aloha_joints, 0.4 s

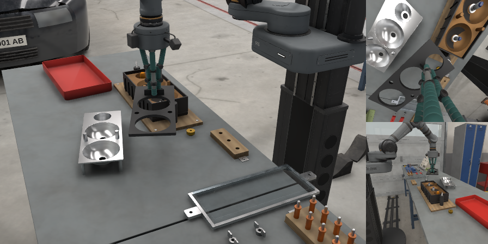R joints 51 -71 40 89 -16 59 26, 550 17 163, 0 0 -100, -39 -92 0, 11. Torso joints 866. Base. Camera 946 1074 667, -37 -80 -48, -91 42 0
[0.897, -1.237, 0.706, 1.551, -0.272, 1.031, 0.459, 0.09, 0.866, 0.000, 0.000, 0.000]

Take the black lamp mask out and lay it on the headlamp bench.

[0.716, -1.185, 0.809, 1.413, -0.282, 1.064, 0.691, 0.00, 0.866, 0.000, 0.000, 0.000]
